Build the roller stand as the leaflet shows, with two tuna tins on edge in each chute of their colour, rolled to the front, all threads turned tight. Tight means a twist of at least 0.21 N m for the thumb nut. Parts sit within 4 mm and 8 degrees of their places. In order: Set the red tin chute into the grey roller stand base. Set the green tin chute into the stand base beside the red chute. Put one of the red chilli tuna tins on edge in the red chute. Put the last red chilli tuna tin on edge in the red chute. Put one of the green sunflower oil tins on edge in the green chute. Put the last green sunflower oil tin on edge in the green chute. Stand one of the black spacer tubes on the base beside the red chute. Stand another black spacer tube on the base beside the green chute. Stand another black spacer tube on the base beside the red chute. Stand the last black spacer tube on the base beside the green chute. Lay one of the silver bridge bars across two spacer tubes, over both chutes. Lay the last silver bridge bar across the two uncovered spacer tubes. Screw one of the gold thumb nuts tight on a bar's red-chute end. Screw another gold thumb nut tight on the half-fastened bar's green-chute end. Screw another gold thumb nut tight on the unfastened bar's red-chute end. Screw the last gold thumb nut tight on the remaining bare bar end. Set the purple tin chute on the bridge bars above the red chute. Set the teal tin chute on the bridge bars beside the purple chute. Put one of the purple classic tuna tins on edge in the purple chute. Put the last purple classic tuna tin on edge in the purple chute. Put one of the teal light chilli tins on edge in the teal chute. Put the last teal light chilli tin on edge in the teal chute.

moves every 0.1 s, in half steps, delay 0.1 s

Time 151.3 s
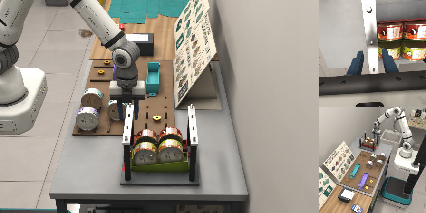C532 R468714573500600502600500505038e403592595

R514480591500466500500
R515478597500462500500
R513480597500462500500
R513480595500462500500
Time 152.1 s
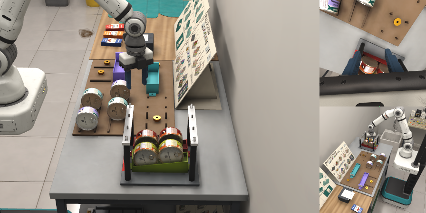C532 R474705614499600501583500556050e401590613

R513486597500464500500
R513488597500464498500
R515490597502462498500
R513494595502462500500
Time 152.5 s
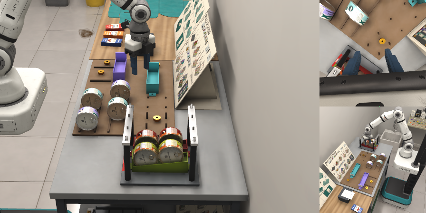C532 R476702635500600500564500577050e403591621

R513498595500464500500
R515502597500464500500
R515504597502462500500
R513506595502462500500
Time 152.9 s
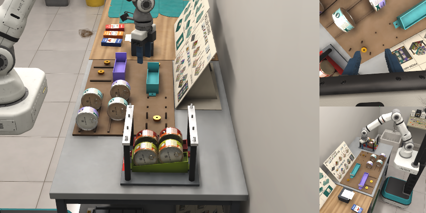C532 R479702656500600500540500592050e407595630

R513510595500464500500
R513512597500464500500
R513516597500462500500
R515518595502462500500
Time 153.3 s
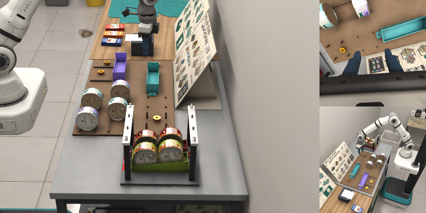C532 R482704677499600500513500599050e411602641

R513520595502464500500
R513524595502464498500
R513528597500462498500
R515528597500462500500
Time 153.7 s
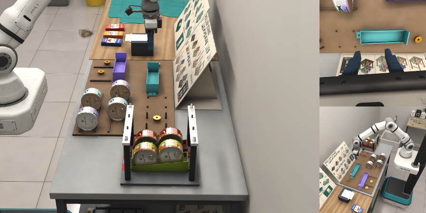C532 R485709698499600500485500599050e417612653

R515530595500464500500
R513530595502464500500
R513530595502462500500
R513532595500462500500
